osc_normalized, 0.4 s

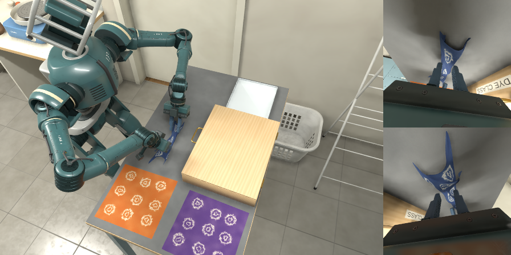R 398 -63 34, 8 47 -88, -99 17 0, 31. L 399 38 31, 3 -47 -88, 100 7 0, 25. Base. Camera 827 -661 1091, -27 55 -79, 92 38 -5

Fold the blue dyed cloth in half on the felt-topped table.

[0.006, -0.018, -0.055, 0.000, 0.000, 0.082, 0.48, 0.003, 0.008, -0.057, 0.000, -0.001, -0.026, 0.62, 0.000, 0.000, 0.000]
